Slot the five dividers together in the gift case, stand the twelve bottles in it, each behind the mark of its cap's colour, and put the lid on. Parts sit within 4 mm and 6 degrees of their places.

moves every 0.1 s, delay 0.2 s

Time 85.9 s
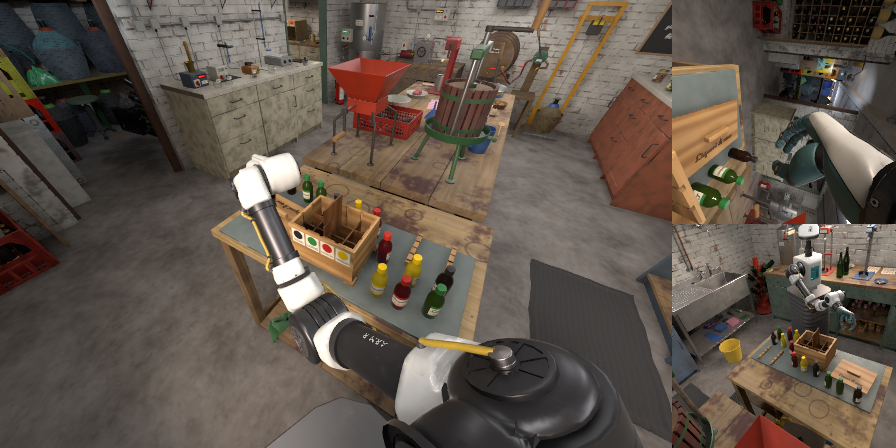C542 R457599404519558580403499524017t515530624i524563625m506563625r490540566l479540559e495612300 E465540

hold
hold
hold
hold
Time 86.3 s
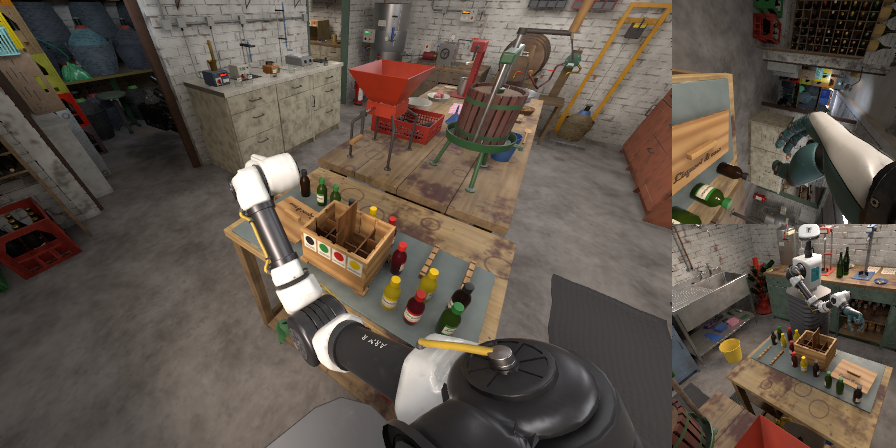C542 R457598403519557580403499524017t515530624i524563625m506563625r490540566l479540559e495612300 E465540

hold
hold
hold
hold
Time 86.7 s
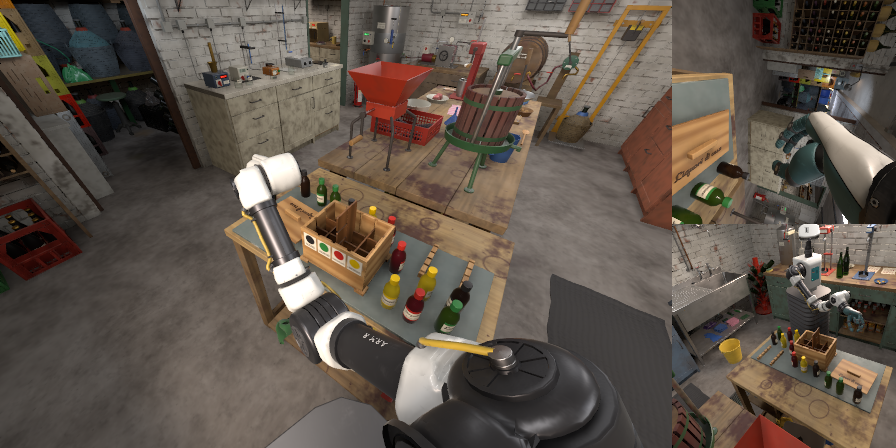C542 R458598405519557580403499524017t515530624i524563625m506563625r490540566l479540559e496612302 E465540

hold
hold
R503492499499500500500
R507485500497501501500
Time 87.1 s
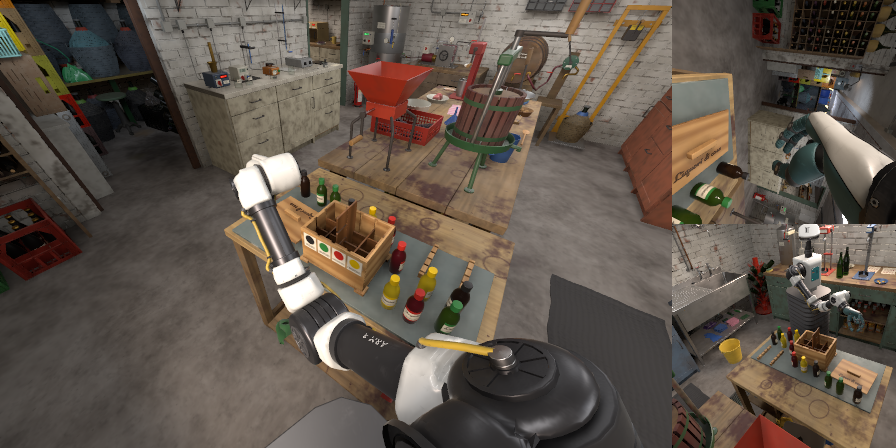C542 R458598405519557580403498524017t515530624i524563625m506563625r490540566l479540559e496612302 E465540

R516480501493502503500
R524482502487502506500
R529486503483503507500
R530490503482503507500
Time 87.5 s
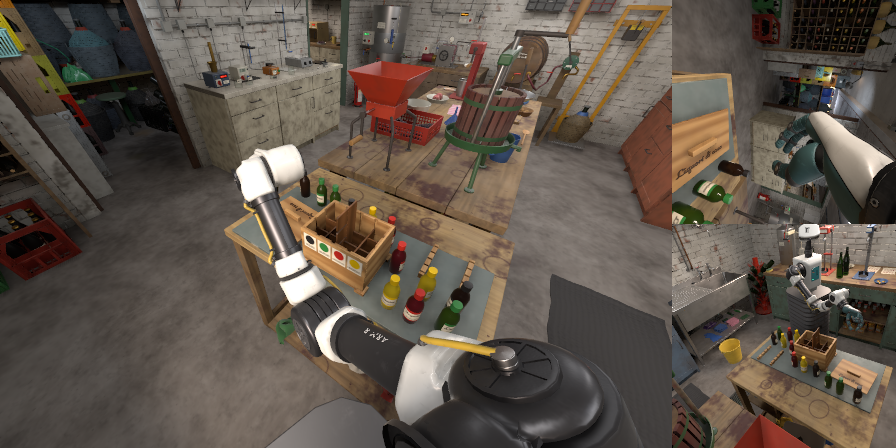C542 R461594405519561577403498525017t515530624i524563625m506563625r490540566l479540559e498610305 E465540

R529494502481503507500
R528496502481503507500
R528498502481504508500
R529501502482504508500
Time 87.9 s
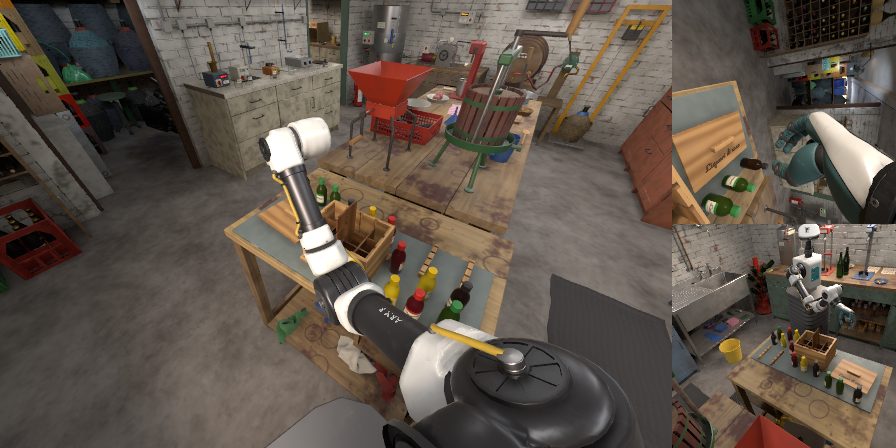C542 R472591406514579559405495530017t515530624i524563625m506563625r490540566l479540559e508604317 E465540

R529502501482504507500
R529503501481504507500
R528504501481504508500
R528505501482504508500
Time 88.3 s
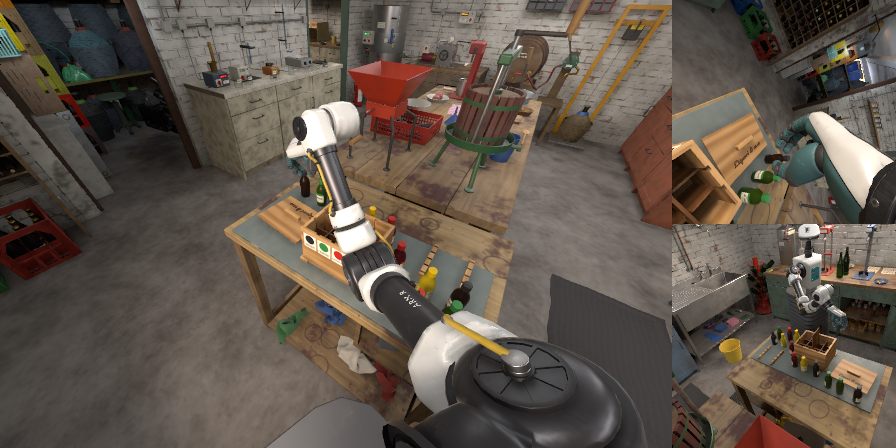C542 R484593406507593536407493536017t515530624i524563625m506563625r490540566l479540559e521599325 E465540

R528507500482504508500
R528508499482504508500
R528509499482504508500
R528510499482504508500
